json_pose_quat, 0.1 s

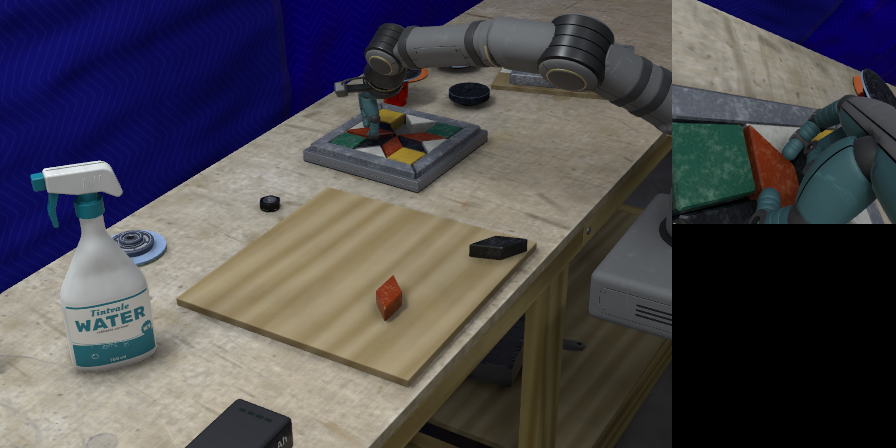R 634 41 30, 2 2 -100, 67 -74 0, 17, tips 14 18 92, 15 58 93, 5 38 53. Base. Camera -273 1466 802, 50 -72 -49, -83 -55 -4
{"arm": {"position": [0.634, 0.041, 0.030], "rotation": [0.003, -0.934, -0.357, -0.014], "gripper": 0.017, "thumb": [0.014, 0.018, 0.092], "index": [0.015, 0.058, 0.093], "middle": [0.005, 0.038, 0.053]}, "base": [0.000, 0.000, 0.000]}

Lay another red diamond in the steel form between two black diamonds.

{"arm": {"gripper": 0.002, "thumb": [0.014, 0.022, 0.091], "index": [0.015, 0.054, 0.092], "middle": [0.005, 0.037, 0.054]}}
